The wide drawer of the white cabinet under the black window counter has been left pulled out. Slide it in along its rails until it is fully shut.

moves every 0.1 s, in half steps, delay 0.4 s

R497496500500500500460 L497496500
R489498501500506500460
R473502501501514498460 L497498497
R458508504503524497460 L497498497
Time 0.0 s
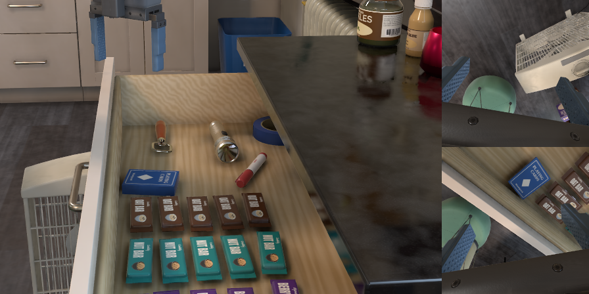C522 R459581547500600500586500450110e409498433 L395582709500600500586500449110e270543710

R444512506503532497460
R442518508503536497460
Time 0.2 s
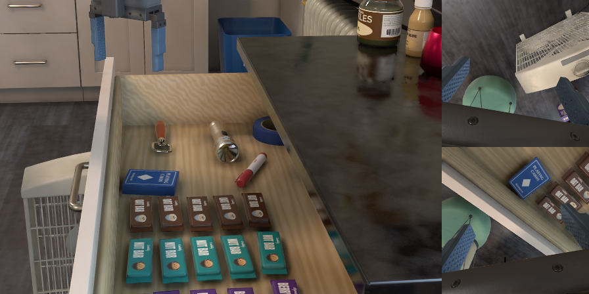C522 R459581547500600500586500449101e409498433 L395582709500600500586500449110e270543710

R444522509503536497469
R448528510503538497500
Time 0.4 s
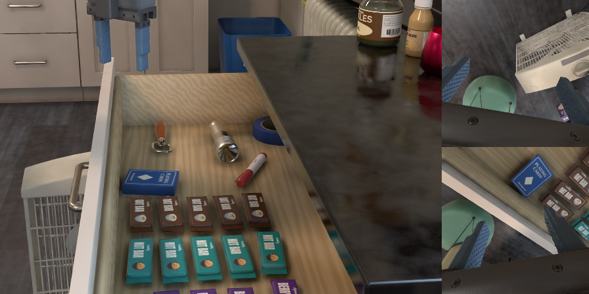C522 R456582547500600500583500444064e408497433 L395582708500600500586500449110e270543710

R454532509503538497500
R460538509503538497500e521492525
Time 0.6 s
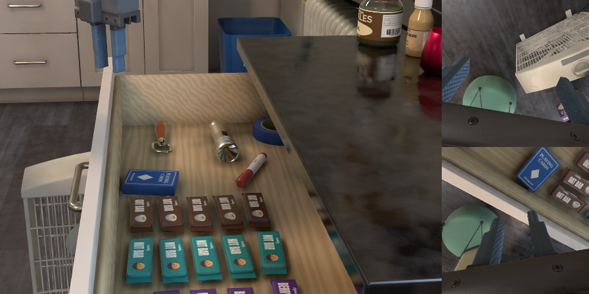C522 R450584548502600501575499434020e405495433 L395582708500600500586500449110e270543710

R467542506503538497500e537520512
R474552507503538497500e545518521
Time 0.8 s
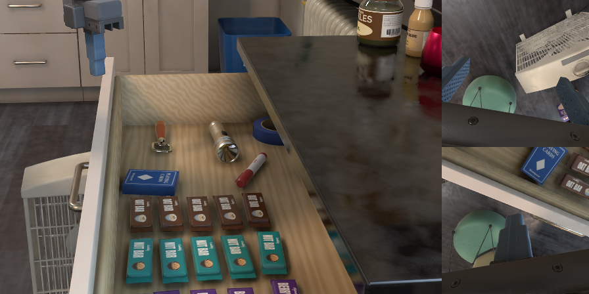C522 R444587549503600502565499424000e403491434 L395582709500600500586500449110e270543710

R482558509503538497500e544502538
R489560507501536498500
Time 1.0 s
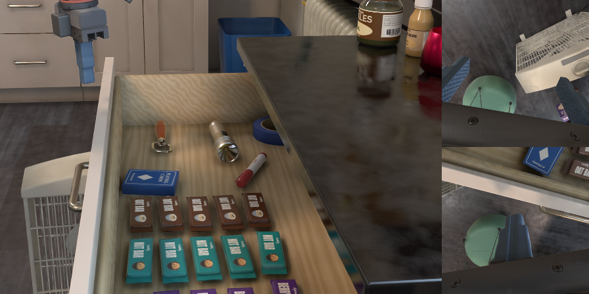C522 R440591550505600502554499416000e402488436 L395582709500600500586500449110e270543710

R496558505501530498500
R500550503503524497500
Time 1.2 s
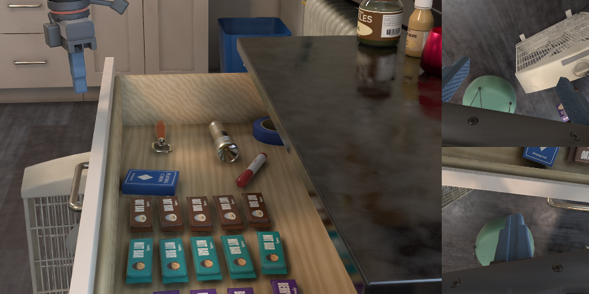C522 R437596551506600502541499409000e404489437 L395582709500600500586500449110e270543710

R504540501503518497500
R503522500501510498500
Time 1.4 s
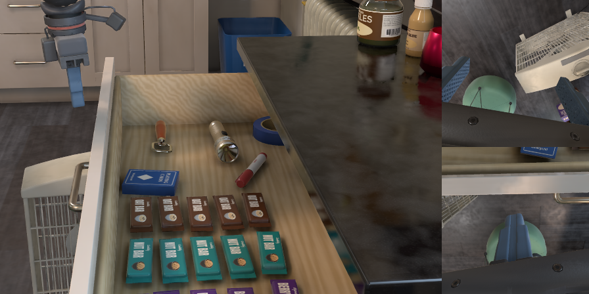C522 R435603552507600501528499404000e408489440 L396582708500600500586500449110e270543710

hold
R497496500500502500500
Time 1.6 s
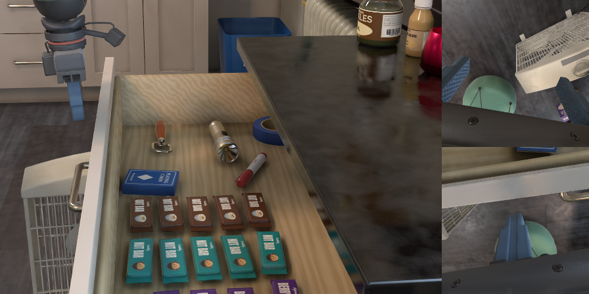C522 R435609552508600501518500402000e411489444 L395582709500600500586500449110e270543710

hold
hold
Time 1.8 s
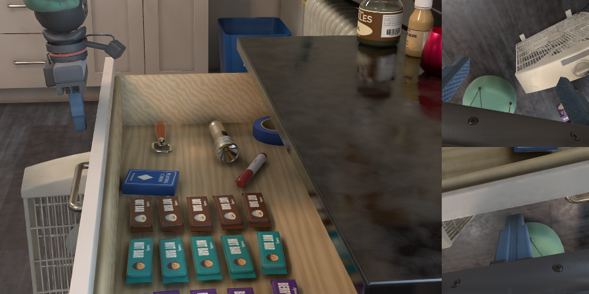C522 R436613553509600501512500401000e414489446 L395582708500600500586500449110e270543710

R510498500500500497500
R526498500501500493500
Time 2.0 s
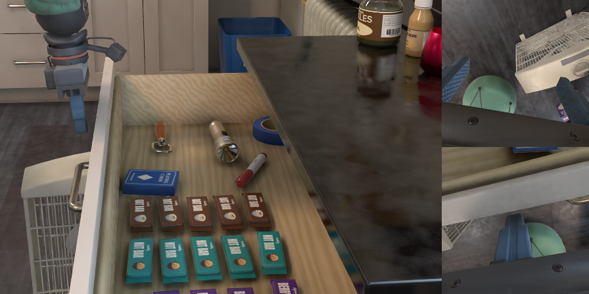C522 R436614553509600501511500401000e415489447 L395582708500600500586500449110e270543710

R542498503502500488500
R552498506503498484500
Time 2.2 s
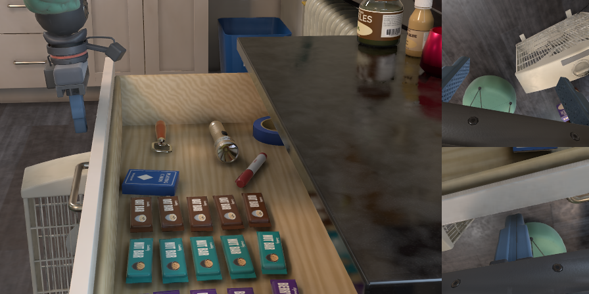C522 R436614553509600501510500401000e415489447 L395582709500600500586500449110e270543710

R566498507502500478500
R583498508502500476500
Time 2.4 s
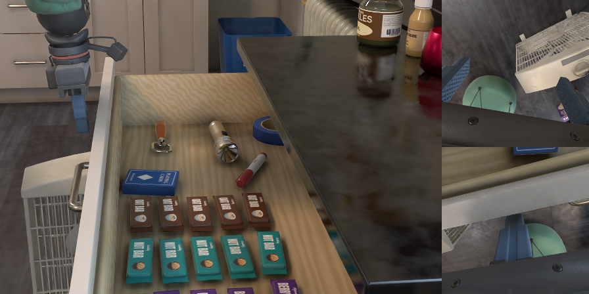C522 R438614553510600501510500401000e415489447 L395582708500600500586500449110e270543710

R591498509503500474500
R595498510504500473500
